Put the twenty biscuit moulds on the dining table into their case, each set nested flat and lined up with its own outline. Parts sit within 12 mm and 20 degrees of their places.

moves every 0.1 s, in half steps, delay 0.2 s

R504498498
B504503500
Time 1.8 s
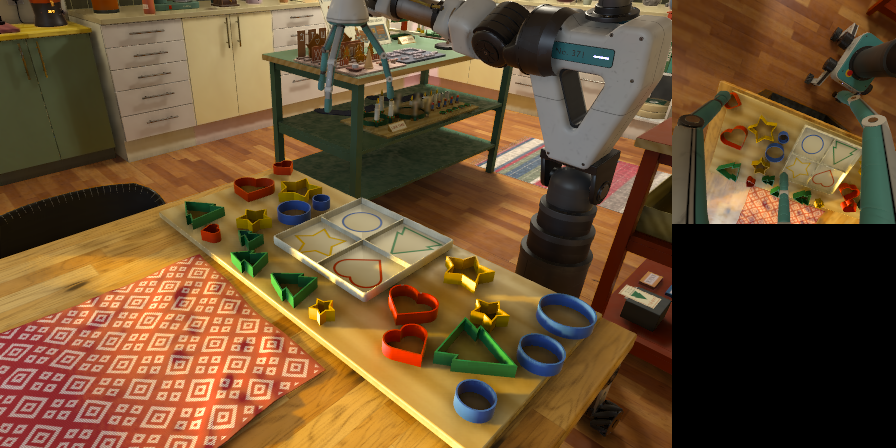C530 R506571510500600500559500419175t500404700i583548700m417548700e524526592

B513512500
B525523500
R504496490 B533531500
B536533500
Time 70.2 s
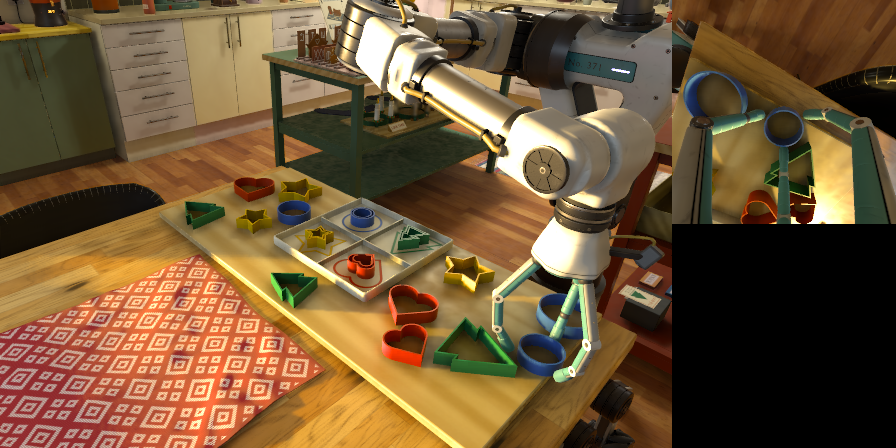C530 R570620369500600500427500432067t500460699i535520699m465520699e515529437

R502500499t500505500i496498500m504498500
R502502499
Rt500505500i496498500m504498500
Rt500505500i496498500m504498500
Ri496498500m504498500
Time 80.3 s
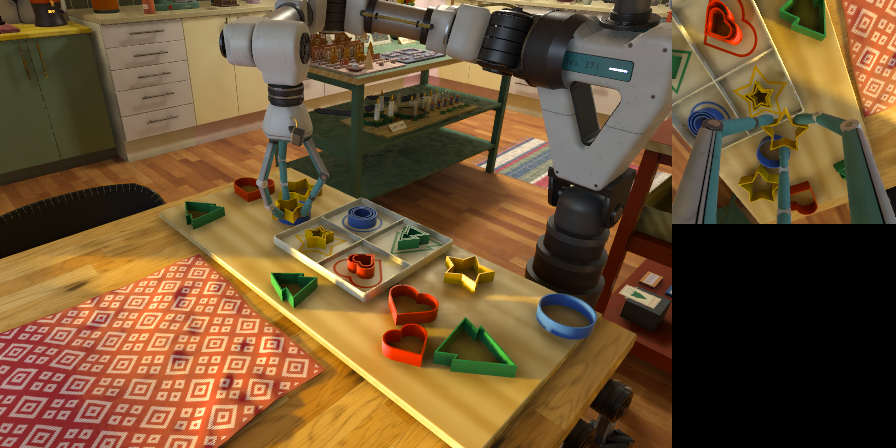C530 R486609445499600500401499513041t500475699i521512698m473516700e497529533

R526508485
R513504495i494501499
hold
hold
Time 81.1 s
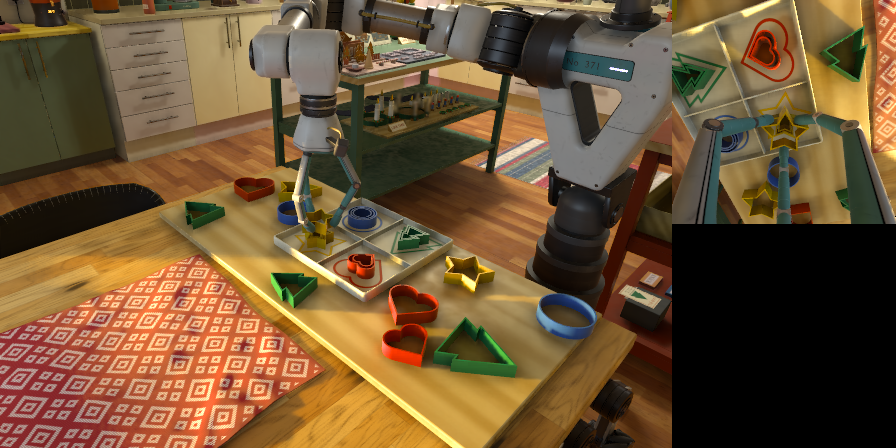C530 R493611441500600500400500505041t500475699i521513698m472516700e496528529

R505514496
R504520498
R502522499
R502524499
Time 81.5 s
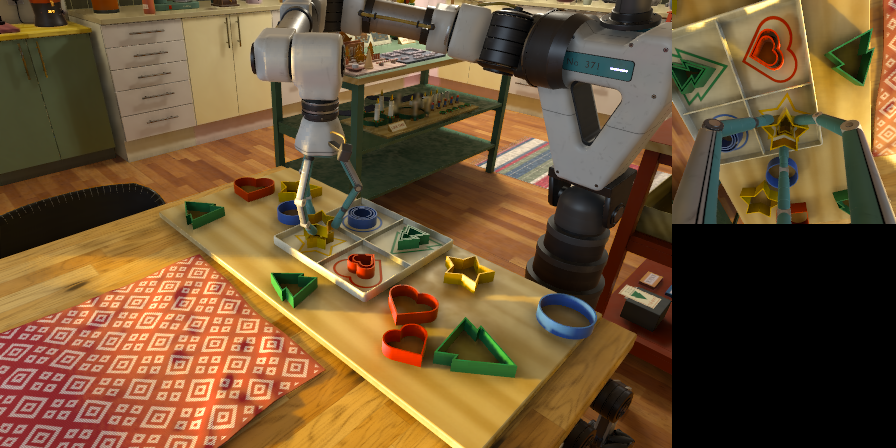C530 R494613441500600503400500501041t500475699i521513698m472516700e495528526

R504526498
R504522498
R504516498
Rm511493497
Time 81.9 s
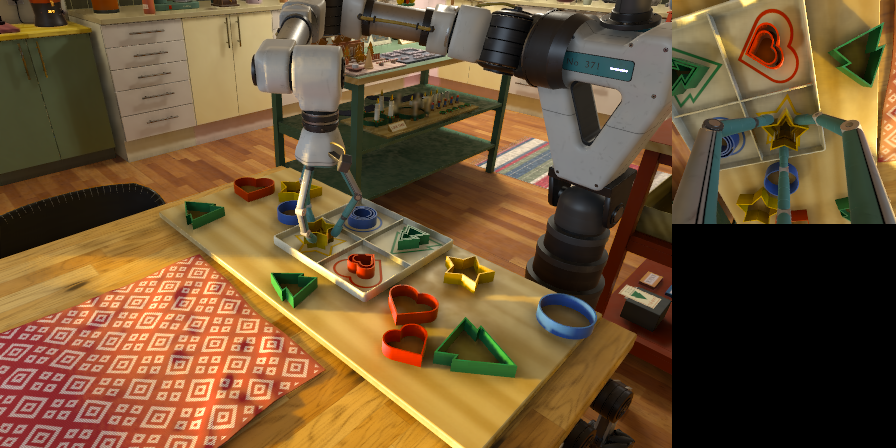C530 R494617441500600503400500501041t500475699i521513698m472516700e494530526

R503504501
hold
hold
hold
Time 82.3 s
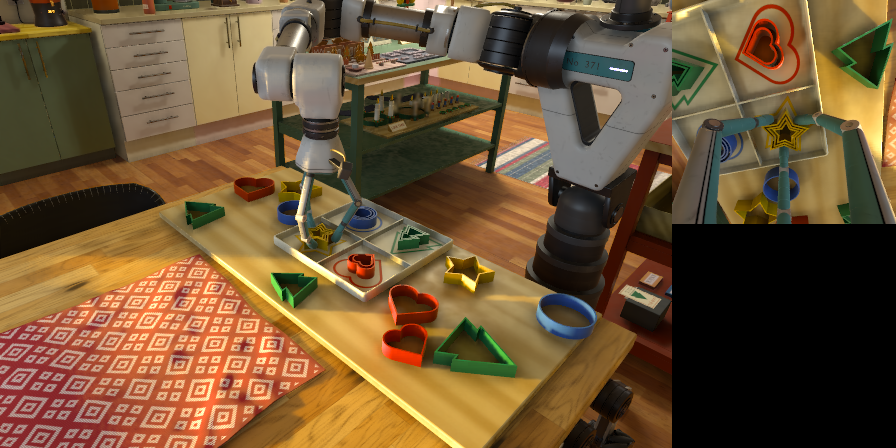C530 R494619441500600503400500501041t500475699i521513698m472516700e494531526

R504498498t500503500i496500500m509495498
Rt500501500i499500500m503498499
Rt500499500i501500500m499500500
Ri501501500m499500500
Rt500498500i502501500m499501500
R502496499t500497500i502502500m498501500
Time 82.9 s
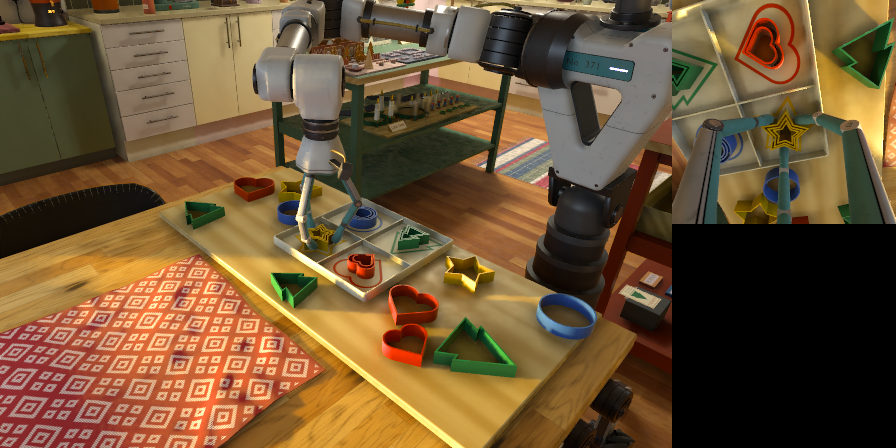C530 R494619441500600503400500501044t500474699i522513699m471517700e494531526

R502478499t500493500i506504500m495503500
R504458498t500488500i511506500m492505499
R506444493500506500500t500490501m494503500
R512444482500516500500t500494501i506503501m499501500
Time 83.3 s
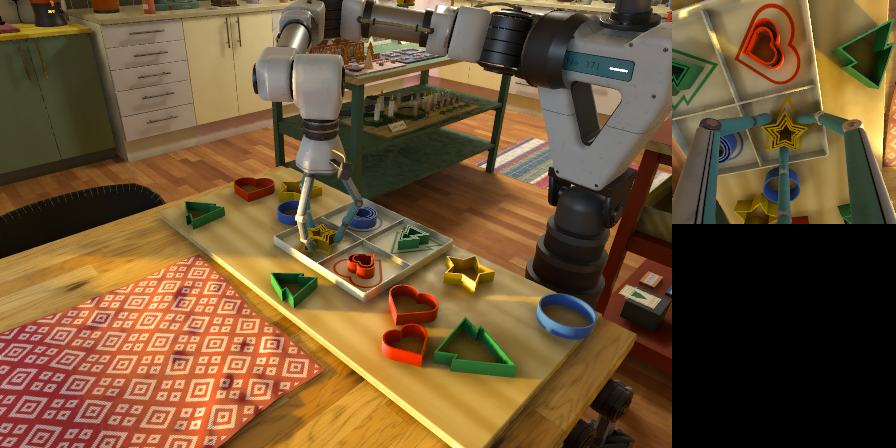C530 R494618441500600503400500501054t500468699i527516699m467519700e494530526

R520458459500536500500e493478464
R529474436500556500500t500499500m502499500e489476442
R540486414498578501500i501500500
R546494398498592501500
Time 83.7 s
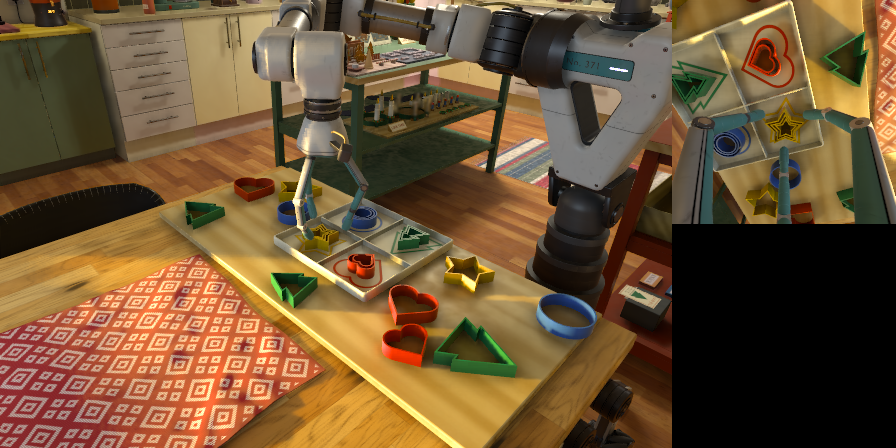C530 R496610437500600503401500514068t500460700i535520700m464521700e494526521

R554498391498600501500
R554498386498604501500e495484389
R555498388499604503500
R555496388499604503500
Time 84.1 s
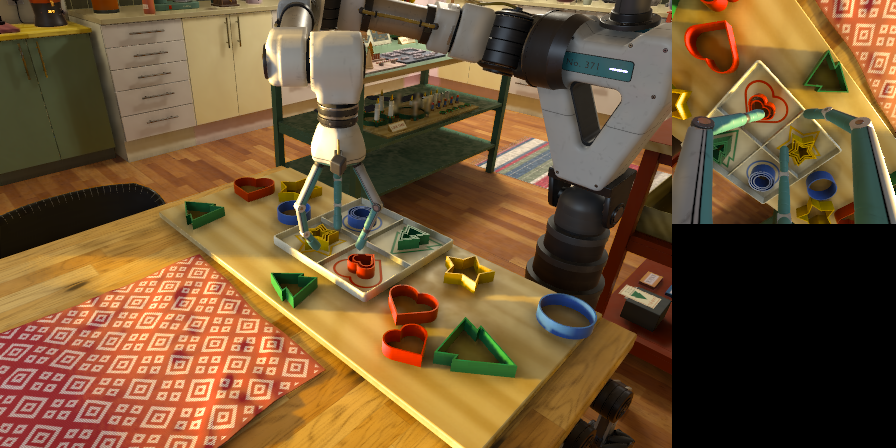C530 R504609419501600502422500562068t500459700i535520700m465521700e492523502

R553498389499604503500
R552498387496604502500
R552498387497604503500e524488392
R553498389497604503500e532486389
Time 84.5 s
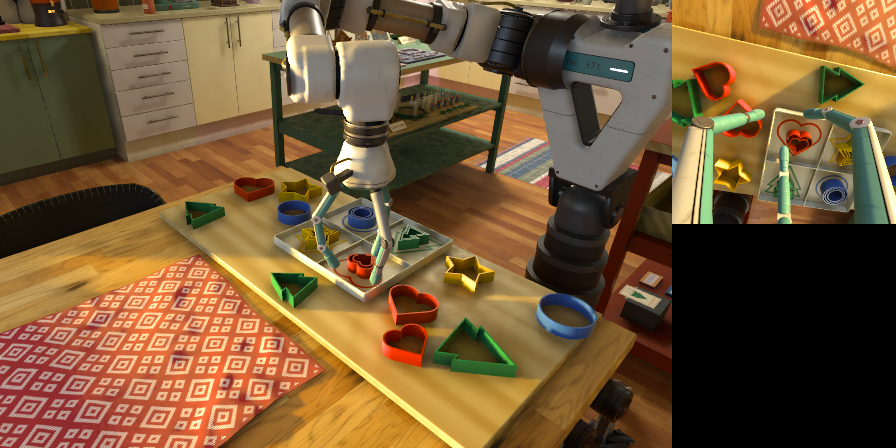C530 R514609398501600501480499598068t500459700i535520700m465521700e494520482

R552504396499598503500e535490397
R546510407498586501500
R535520429498568501500
R525526451498548501500
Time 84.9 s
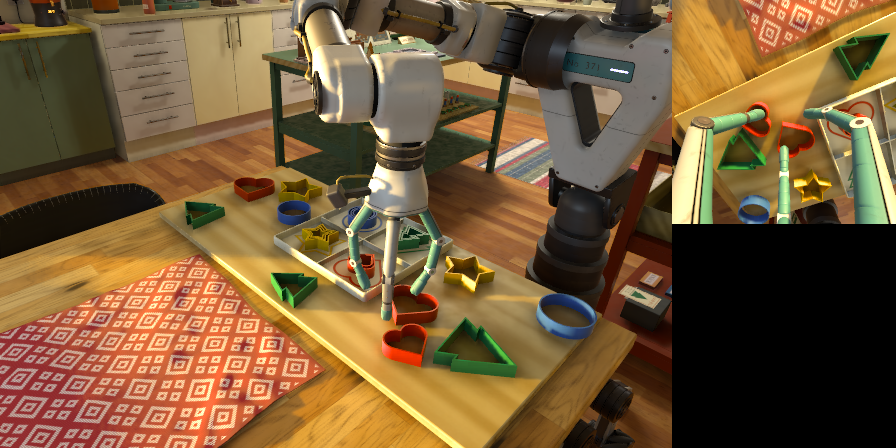C530 R522609381500600501531499595068t500459700i535520700m465521700e501518464

R514520472498528501500
hold
hold
hold
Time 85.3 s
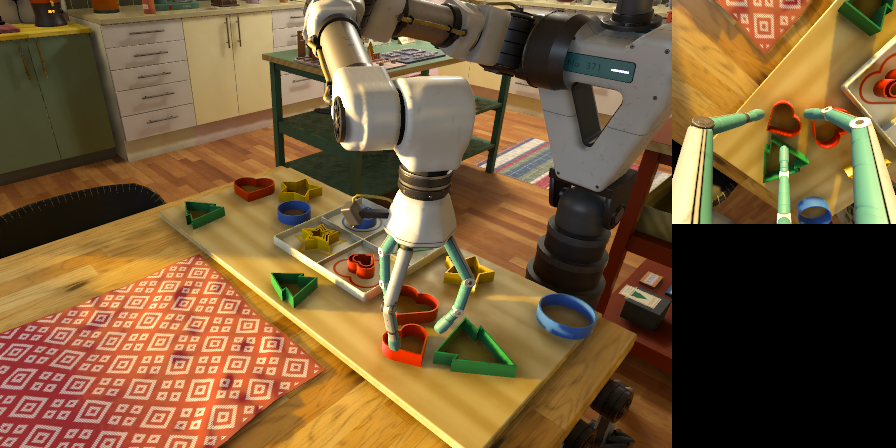C530 R526613373500600500556500583068t500459700i535520700m465521700e503520457

hold
hold
R504514498t500503500i497499500m502498500
R504530498t500505500i495498500m504497500
R502536499t500505500i495498500m504497500
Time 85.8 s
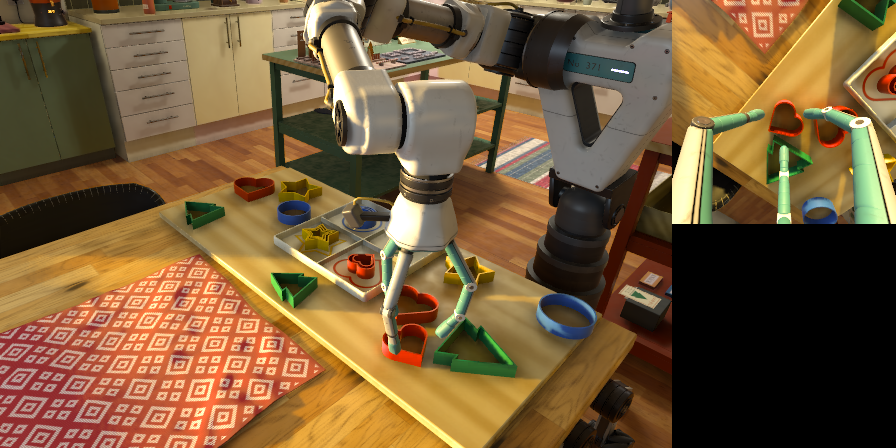C530 R526614373500600500557500582067t500460700i535520700m465520700e503520457

R502528499t500506500i496497500m505498500
R503514501t500506500i496497500m505498500
Rt500506500i495497500m505498500
Rt500506500i495497500m505497500
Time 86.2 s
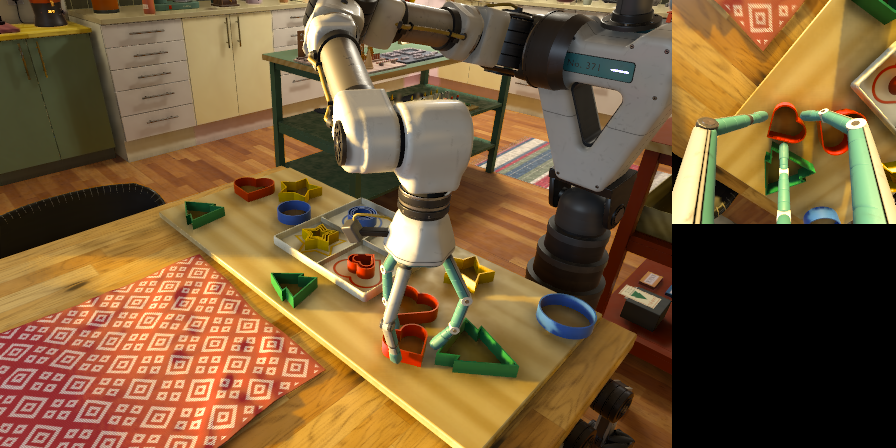C530 R526619373500600500557500582053t500468700i529517700m471517700e503523456

Rt500506500i495497500m504497500
Rt500501500i499499500m505497500
R502496499t500504499i495497499m504497499
R502484499t500508497i490494497m509495497
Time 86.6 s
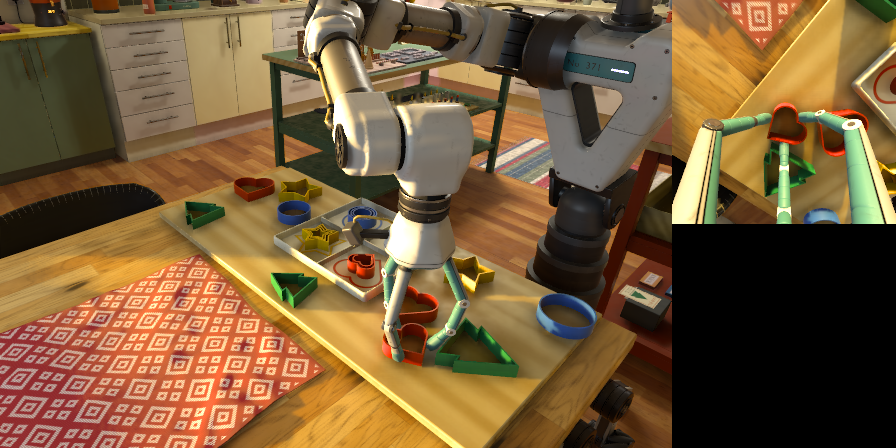C530 R526620373500600500557500582045t500472700i526515700m475515700e503523456

R502470499i489494497
R502452506500494500500
R500444515500482500500
R494446533501462502500
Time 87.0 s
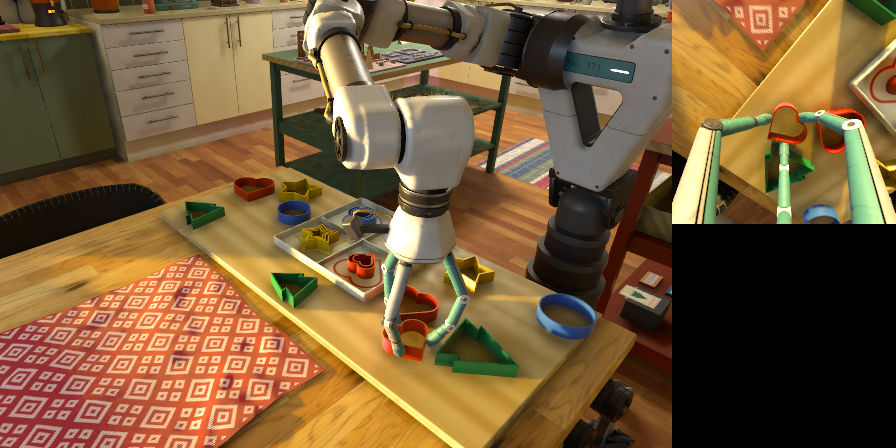C530 R526616373500600500556500583043t500474699i525515700m476514699e503521457

R487458553501440502500t500506499
R484474572502418499500e475492569
R479486585502404499500
R479494591502396499500
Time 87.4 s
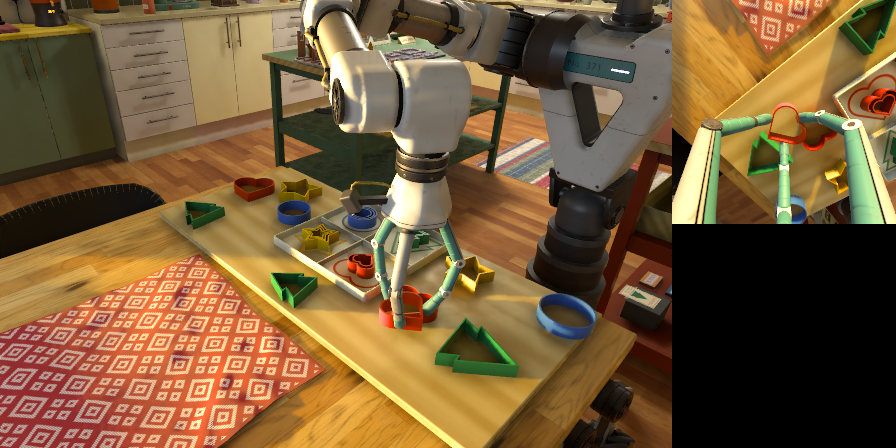C530 R523608383500600500521500598043t500474699i525515700m476514699e500518465

R478498594500394500500
R478500594500392500500
R478498594502392499500
R478498592503390501500e484514598
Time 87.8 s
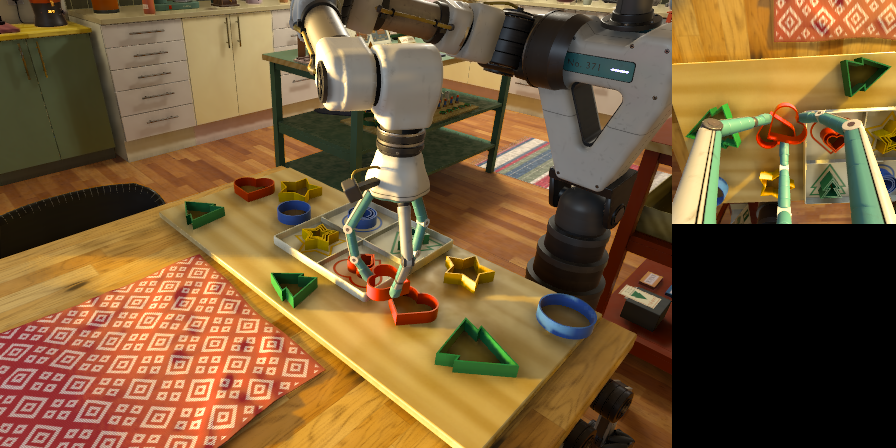C530 R519608397500600499467501594043t500474699i525515700m476514699e495520481

R479498591503392501500e490510595
R481500584502402499500
R483502574502414499500
R487506553502436499500
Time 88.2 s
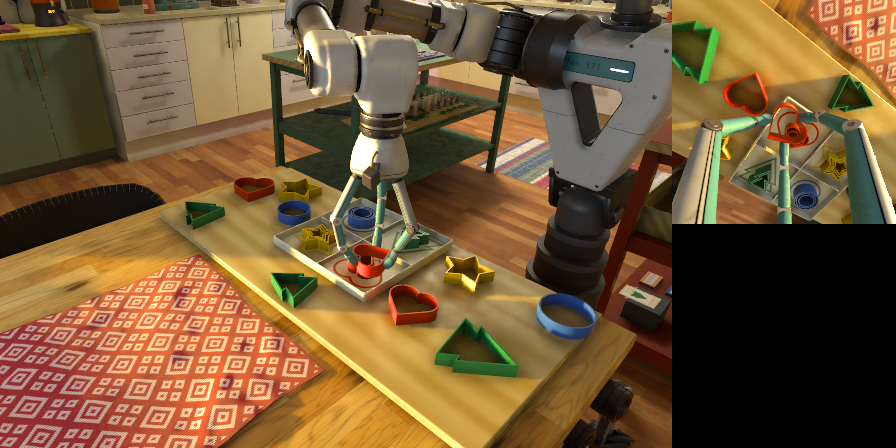C530 R514608414500600500414500551043t500474699i525515700m476514699e492522498

R494510533500458500500
R500508515500478500500
hold
Ri490493497m509496498
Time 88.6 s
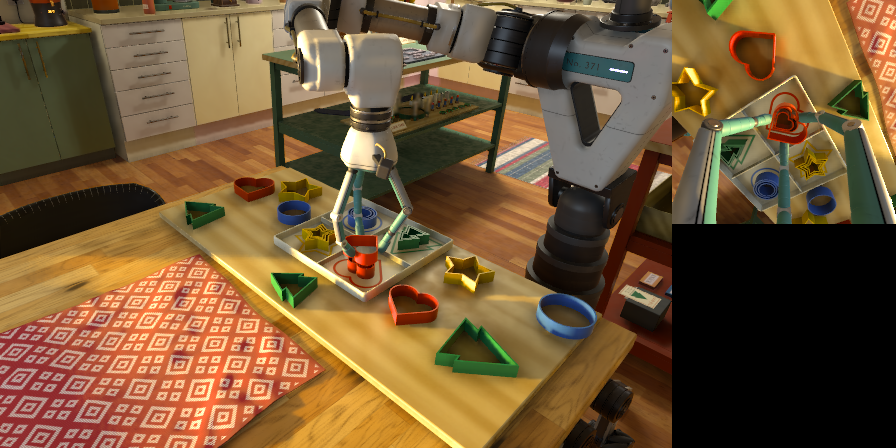C530 R512610420500600500404500529043t500474699i525515700m476514699e492524505

hold
hold
R504508500501502502500
R507516501499502503500
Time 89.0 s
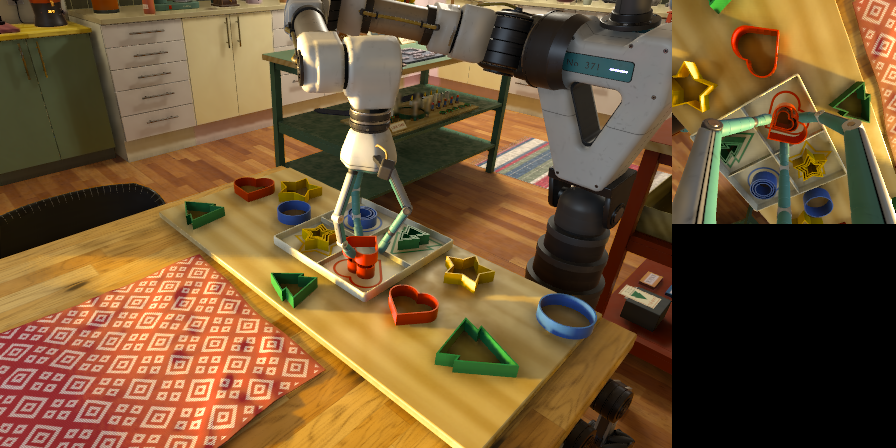C530 R512610420500600500404500528043t500473699i525515700m476515699e492524505

R507522501
R504524500
R503526501
R502526499
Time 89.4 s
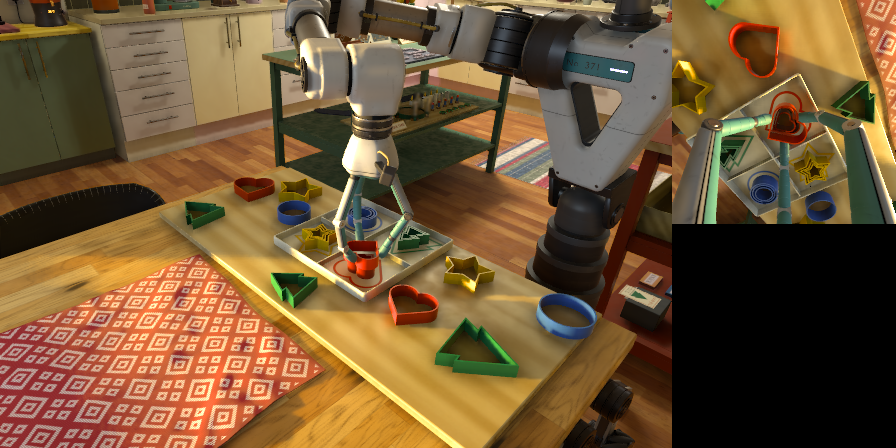C530 R513613420499600499404499529043t500473699i525514700m476515699e492526505

R502522499
R503516501
R503508501
hold
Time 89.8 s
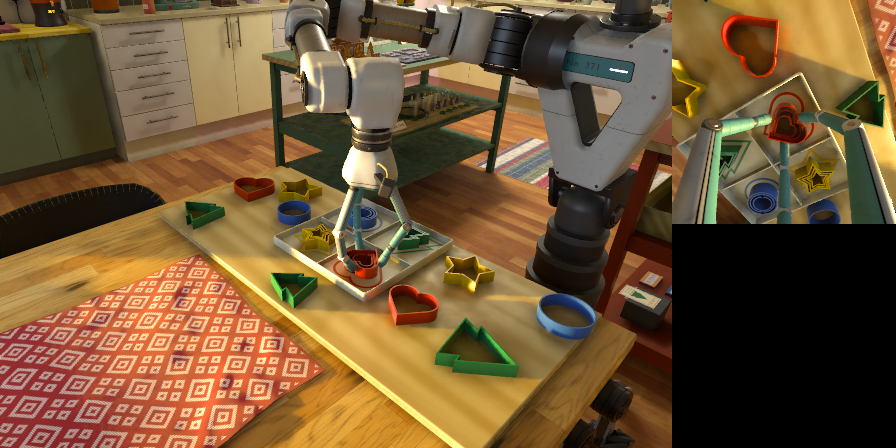C530 R513618420499600499404499529043t500473699i525514700m476515699e491528505

hold
R502498499
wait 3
Rt500505499i492496498m506497498
R502500499t500502500i497499500m502499500
R502500499501500502500t500499500i501500500m499500500
Rt500499500i501500500m499501500
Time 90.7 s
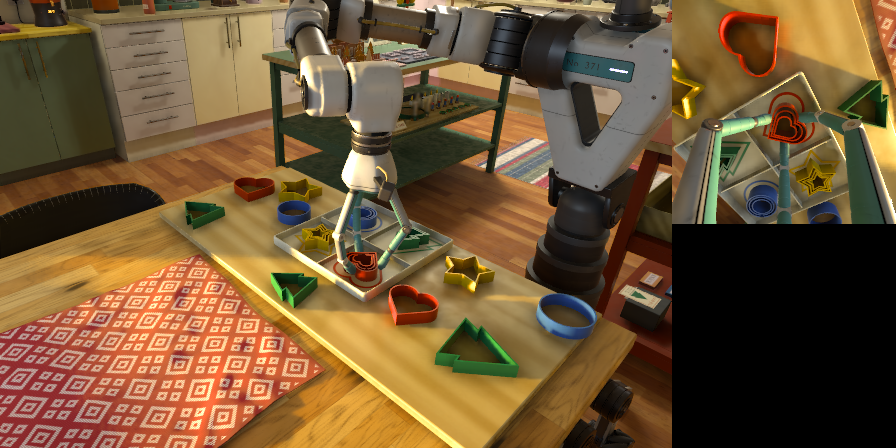C530 R513618420499600499404499529043t500473699i525515700m476515699e491528505

Rt500498500i502501500m499501500
R504496498t500498500i502501500m498501500
R504482500t500494500i505502500m495503500e502488506
R502464499t500489500i509505500m491505500
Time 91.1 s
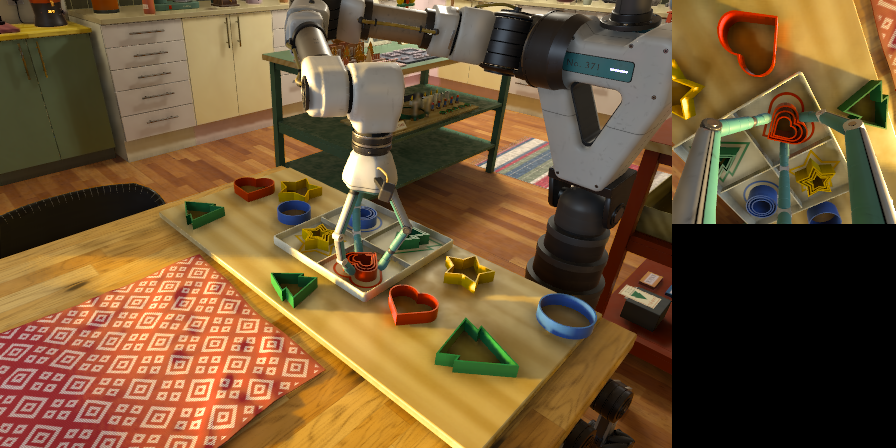C530 R513619420499600500404499529047t500471699i527516700m474516699e491528505

R496450495500502500500t500490500i507504500m492504500
R485448491500506500500
R461460479500512500500
R439474469500518500500t500499500
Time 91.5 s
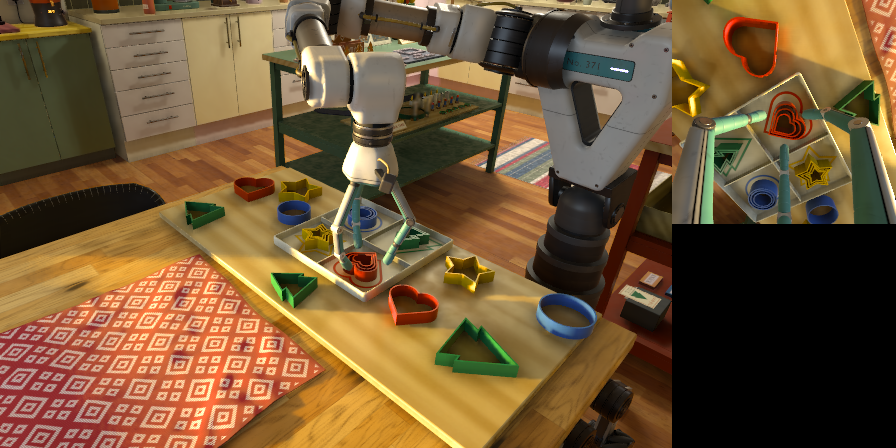C530 R512613420499600500404499529067t500460699i536520700m466520699e492525505

R413488458502524499500
R399496451501528497500e497508462
R399502451500528500500e497508458
R408508456500526500500e498510460
